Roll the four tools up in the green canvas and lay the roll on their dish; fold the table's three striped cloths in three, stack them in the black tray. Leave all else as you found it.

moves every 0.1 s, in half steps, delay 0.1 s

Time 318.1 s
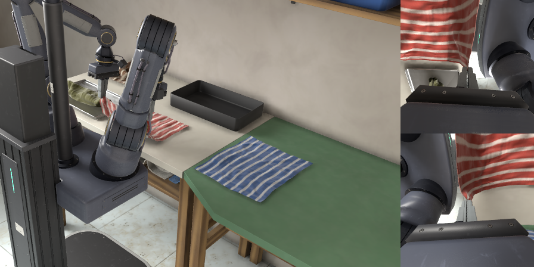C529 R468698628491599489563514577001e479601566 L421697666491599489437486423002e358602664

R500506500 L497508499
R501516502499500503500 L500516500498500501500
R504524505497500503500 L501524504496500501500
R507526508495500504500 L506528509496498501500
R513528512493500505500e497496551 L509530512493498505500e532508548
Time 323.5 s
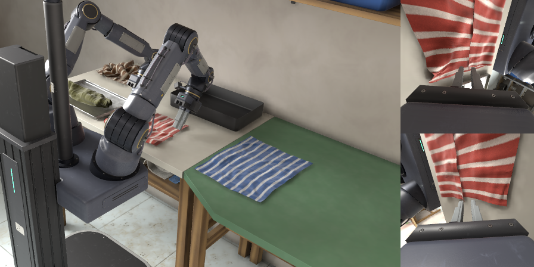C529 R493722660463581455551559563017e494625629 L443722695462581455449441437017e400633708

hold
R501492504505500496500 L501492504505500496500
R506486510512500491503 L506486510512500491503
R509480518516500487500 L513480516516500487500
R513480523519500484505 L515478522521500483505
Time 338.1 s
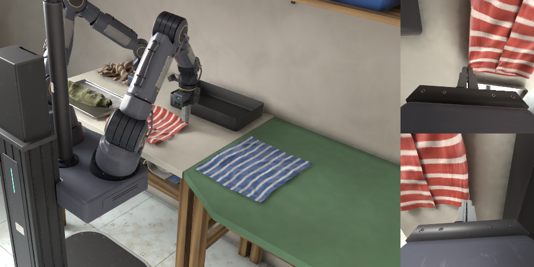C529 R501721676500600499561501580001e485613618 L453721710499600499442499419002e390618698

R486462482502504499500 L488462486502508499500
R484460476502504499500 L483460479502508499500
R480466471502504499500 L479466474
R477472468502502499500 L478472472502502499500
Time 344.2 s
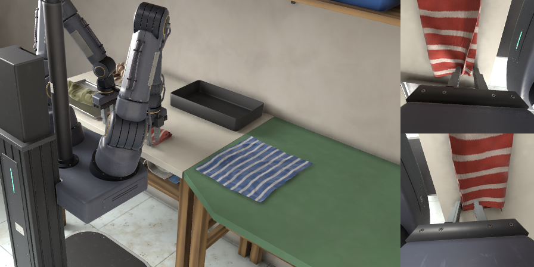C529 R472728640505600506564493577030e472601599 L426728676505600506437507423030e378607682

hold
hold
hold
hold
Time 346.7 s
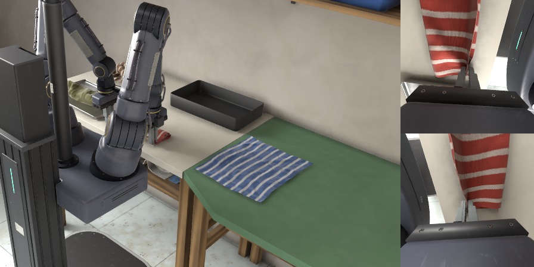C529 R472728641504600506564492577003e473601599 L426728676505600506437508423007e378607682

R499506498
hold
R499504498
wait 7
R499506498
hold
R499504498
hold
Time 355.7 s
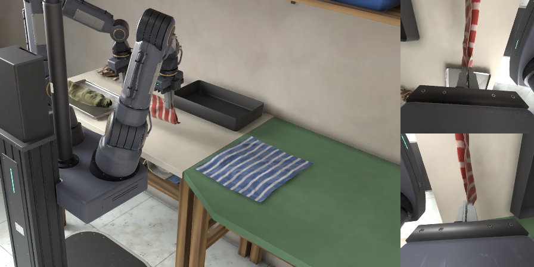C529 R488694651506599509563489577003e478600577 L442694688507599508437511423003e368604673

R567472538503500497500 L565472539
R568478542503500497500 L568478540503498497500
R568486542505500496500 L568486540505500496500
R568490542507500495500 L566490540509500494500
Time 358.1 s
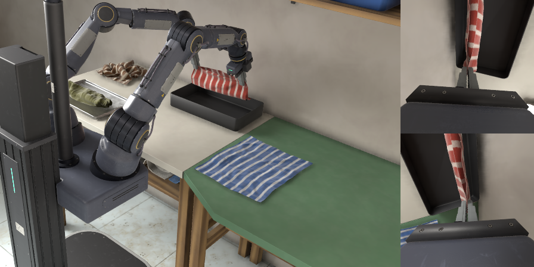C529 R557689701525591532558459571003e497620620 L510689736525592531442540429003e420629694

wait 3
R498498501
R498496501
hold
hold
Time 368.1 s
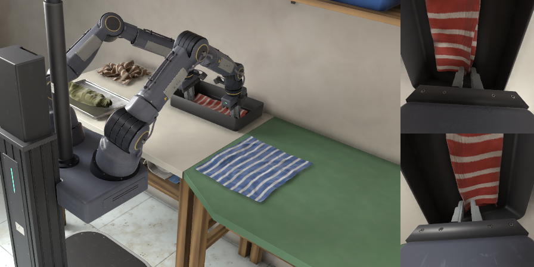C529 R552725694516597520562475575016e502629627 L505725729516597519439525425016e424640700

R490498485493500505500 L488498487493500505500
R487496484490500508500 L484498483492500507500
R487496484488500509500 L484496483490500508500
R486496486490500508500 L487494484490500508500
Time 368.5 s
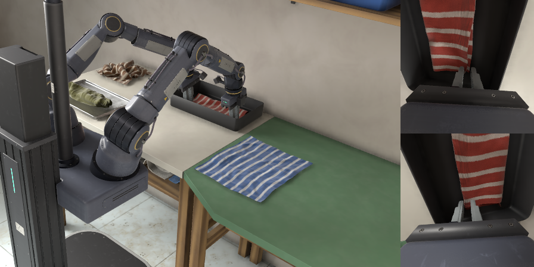C529 R551725691512598515562481576016e502630627 L503725726512598515438519424016e424640700

R488492487491500506500 L488492487491500506500
R492482490495500504500 L492484490493500505500
R493470494497500503504 L496470495495500504504
R497452497 L499452498
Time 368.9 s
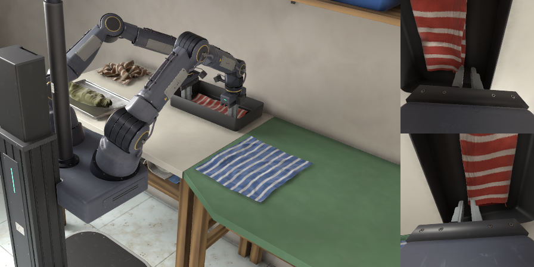C529 R549723689507599509563488577016e502630627 L501723724507599509437512423016e424641701

R500438500498500501508 L500438500500500500508
R501432504 L501432502
R501438504500500500503 L501436502
R501448502 L501450502
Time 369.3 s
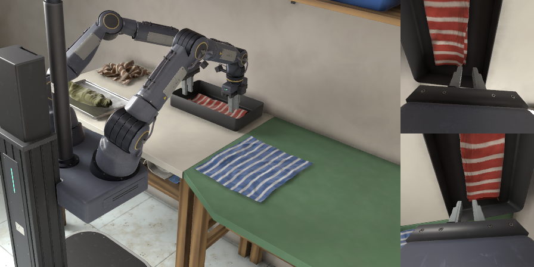C529 R549712689506599508563490577024e501627625 L502712724507599508437511423024e423637699

R497464499 L498466501
R497482499 L498482501
L497494499
R499498498
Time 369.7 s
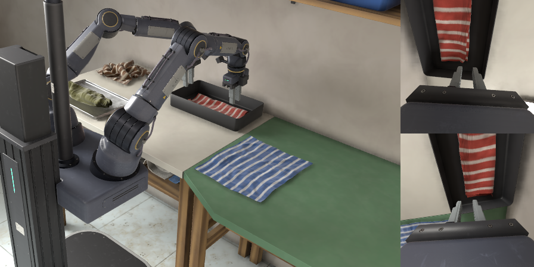C529 R549704689506599508563490577025e500625623 L502704724507599508437510423024e423635697

hold
R496498501 L496498500
R484496509498500501500 L485496506498500501500
R466494518 L473494513496500501500
R448492527497500503500 L457492522497500503500e473498519
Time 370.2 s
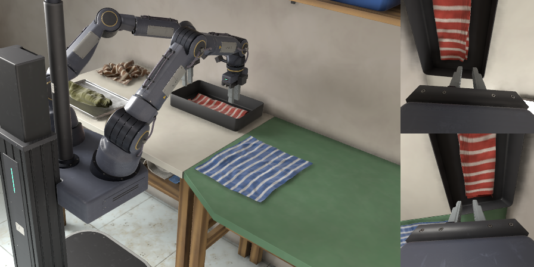C529 R547703691506600507563490577025e500625624 L500704725506600507437509423024e422635698

R434490535495500504500 L446488526495500504500
R424488541493498505500e467508537 L437488532493498505500
R416488544493498505500e462510539 L429490533493500505500
R412492544493500505500 L425492534493500505500
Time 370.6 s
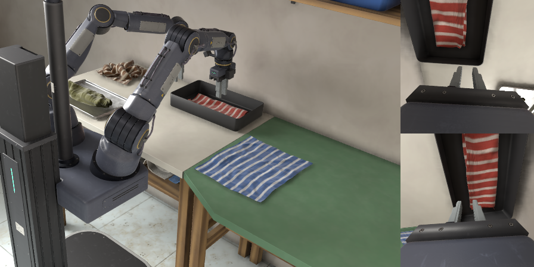C529 R533702699503600504563495577025e494625629 L489702731503600504437505422024e415633701

R413494541493500505500 L425494534493500505500
R413496541 L426496536
R412498544 L424498537
R413498541 L425498534
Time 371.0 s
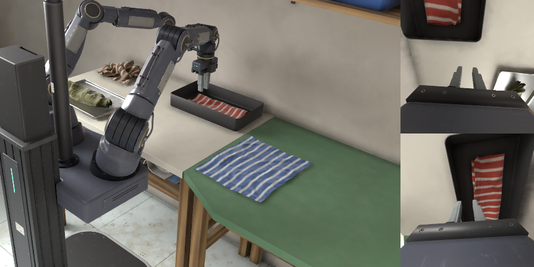C529 R515701708500600500563500578025e487627636 L473701739500600500437500422024e404630705

R412500539 L425498534
R412500538 L424498537
R412500538 L424500535
R420500532 L428500531
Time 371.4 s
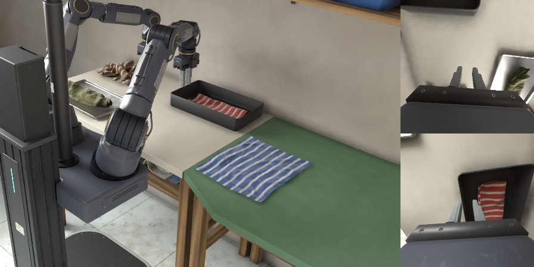C529 R496701717501600500563500578025e478629641 L457701747501600500437500422024e393627706

R429500528 L438500527
R441500524 L447498523
R451500517 L457500517
R466500512 L470500512
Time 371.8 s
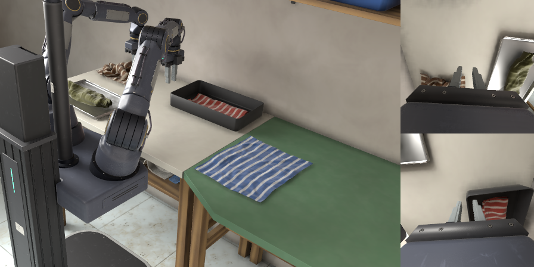C529 R482701724501600500563500578025e471632646 L444701753501600500437500422024e384626706

R475498508 L477498507
R488498503 L488498503
L497498499
hold
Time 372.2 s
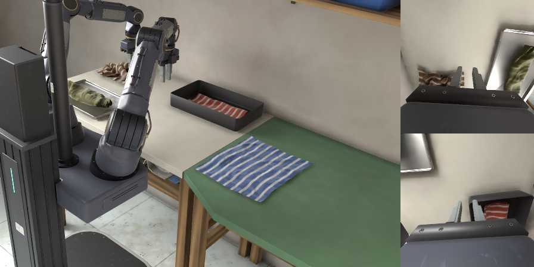C529 R478701725500600500563500578025e468634648 L441702755501600500437500422024e382625705

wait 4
R502500495 L501498497
hold
hold
hold
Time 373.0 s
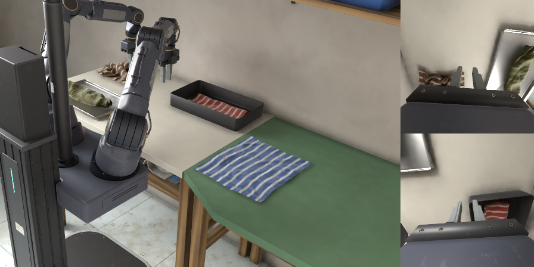C529 R478701725500600500563500578025e468634647 L441702755500600500437500422024e382625706

hold
B500507500
B500518500
L497498499 B500531500
B500542500
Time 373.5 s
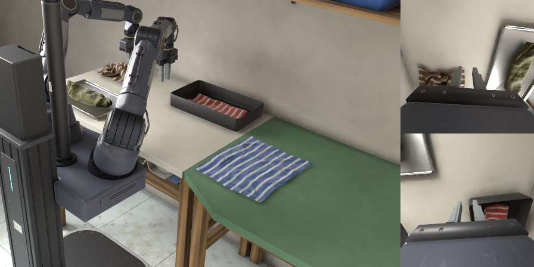C529 R475701728500600500563500578025e466634649 L438701758500600500437500422024e379625708

B499553499
B499560499
B500563500
R501498497 B500566500
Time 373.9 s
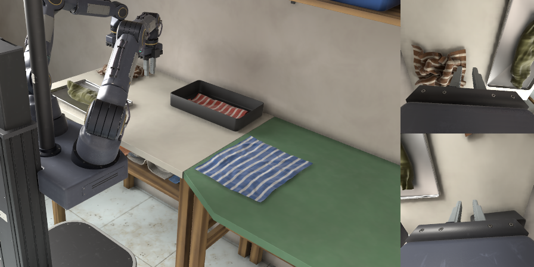C529 R457701742500600500563500578025e450634662 L420701772500600500437500422024e363625720

B500565500
B499560500
B499554500
B500547500
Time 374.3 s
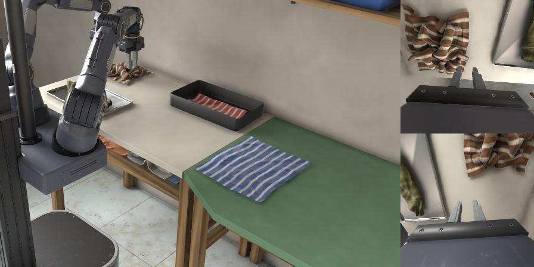C529 R436702759500600500563500578025e429634679 L399701789500600500437500422024e342625738

B500535500
B500522500
B500510500
hold
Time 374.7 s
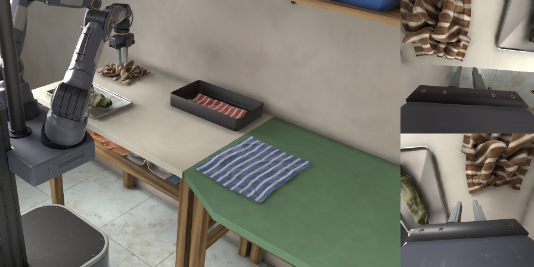C529 R426701767501600500563500578025e417633689 L389701797501600500437500422024e330625748

hold
hold
hold
hold
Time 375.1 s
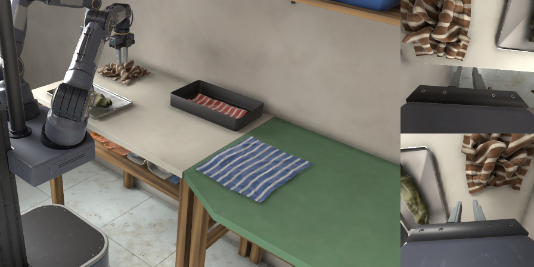C529 R426701767500600500563500578025e416634690 L389701797500600500437500422024e330625748

hold
hold
R502510499500498500500 L503510501500504500500
R504522500500496500500 L506522504500510500500
R506536504502492499500 L507536508502514499500
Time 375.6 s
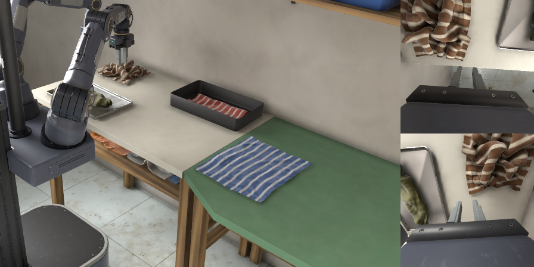C529 R426703768500600500562500578025e416634690 L389703798500600500435500424024e330626748

R507542506502490499500 L510540509502516499500
R507546506502490499500 L510544509502518499500
R509544507502492499500 L510544509502518499500
R507538506502492499500 L507538508502516499500
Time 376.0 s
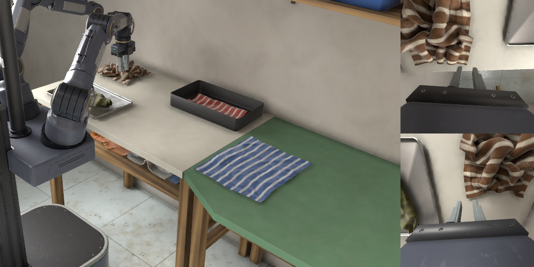C529 R428712769501600501557499582025e417637692 L391712800501600501426501432024e332630752

R506530504502492499500 L507530506502512499500
R505522502 L506522504502508499500
R504516500500498500500 L504516500500506500500
R502508499500498500500 L502508499500504500500
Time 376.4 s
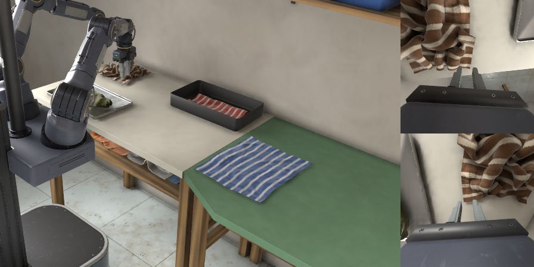C529 R429719771501600502553498584025e418641694 L393719802501600501421502439024e333634754

hold
hold
hold
R499506496 L501506497
R499514496 L500514496
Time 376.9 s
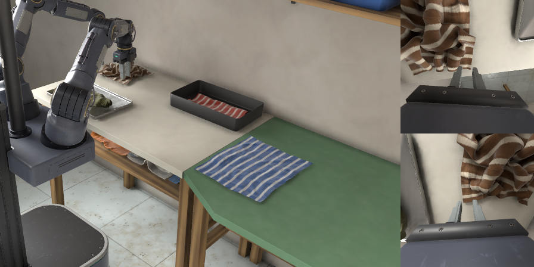C529 R429719771501600501553498585025e418642694 L393719802501600501420502440024e334635755

R499520496501500502500 L499520496
R499522496 L499520496
R499524496 L499522496
R499520496 L501520497
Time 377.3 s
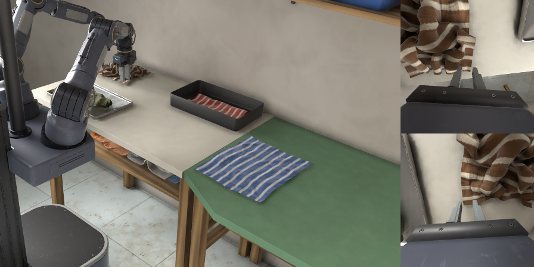C529 R429723771500600502553498585025e419643695 L393723802501600501420502440024e334636756

R500516496 L499516498
R501510497 L499510498
R501506497 L499504498
L501500497
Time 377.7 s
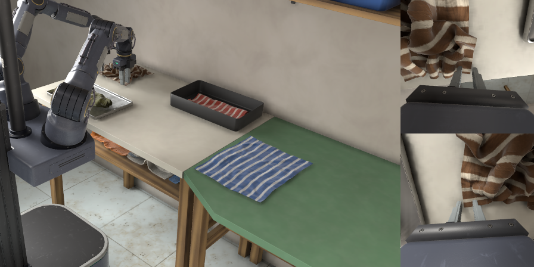C529 R428727771500600502553498585025e419644695 L392727802501600501420502440024e334637757

hold
hold
R499500498 L501502497
R501504497 L500506496
R501508497499500498500 L500508496
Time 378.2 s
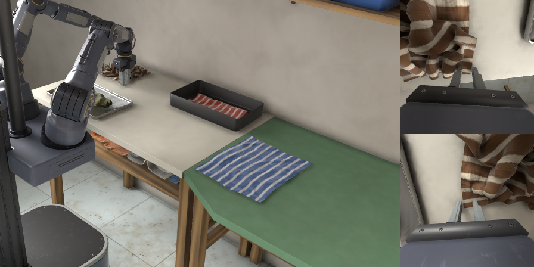C529 R428728771500600502553498585025e419644695 L393728802501600501420502440024e334638757

R501508497 L501506497
R499508498 L501508497500500500503
L501508497500500500503
R501508497500500500497 L499506496498500501497
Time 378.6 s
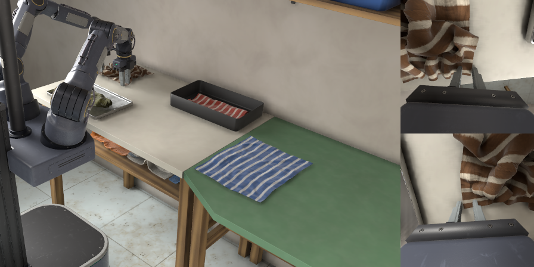C529 R428728771501600502553498585025e419645696 L393729802502600502420502440024e335638757

L499506498498500501495
hold
hold
R500508496498500501495 L499506496501500502497
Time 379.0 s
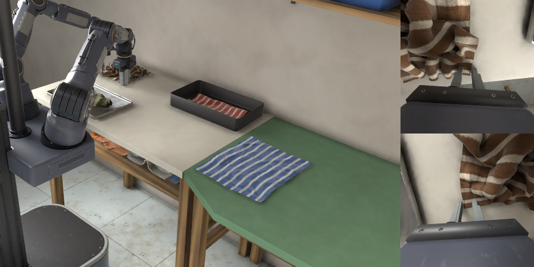C529 R429729771502600502553497585022e419645696 L393729802502600501420503439021e335638757

hold
hold
hold
R498508494498500501495 L499504496498502501495
